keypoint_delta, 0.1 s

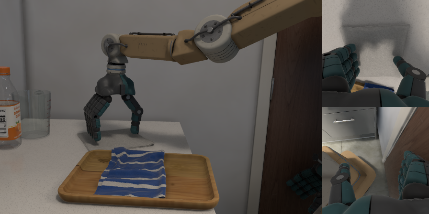R 616 624 1244, -65 75 4, 9 3 100, 156, tips 0 -96 181, 43 93 184, 14 93 184, -14 93 184, -43 93 184. L -141 295 1032, -2 100 -1, 90 2 43, 112, tips 0 70 181, 43 -67 184, 14 -67 184, -14 -67 184, -43 -67 184. Camera 1245, 1 21 98, 100 -3 0

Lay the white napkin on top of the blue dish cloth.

R500500500500500500500500500 L500503499504501502496501498t500500500i500500500m500500500r500500500l500500500
